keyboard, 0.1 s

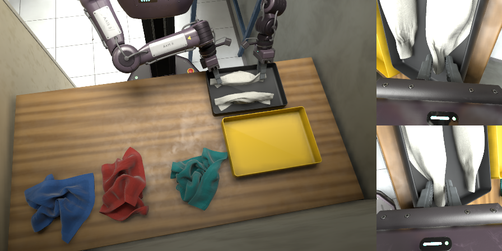R 165 983 556, 40 75 -52, 2 -57 -82, 24. L 353 985 584, 8 81 -58, -12 59 80, 24. Base. Camera 1012, 3 94 33, 100 -3 0

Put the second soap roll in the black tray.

R> r1 L> r1
